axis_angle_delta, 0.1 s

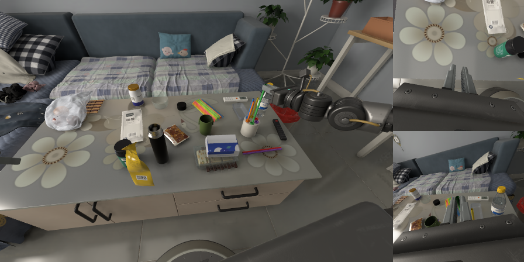R 598 -478 761, 98 7 -20, 7 -100 0, 8. L 560 447 685, 47 -18 -87, -35 -94 0, 14. Base. Camera 127 -24 1098, 67 -21 -71, -30 -95 0

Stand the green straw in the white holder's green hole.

right position: 0.2 0.0 -0.4; rotation: 0.30 0.95 0.00 0.5; gripper: 0.9
left position: 0.0 0.0 0.0
base: 0.0 0.0 0.0
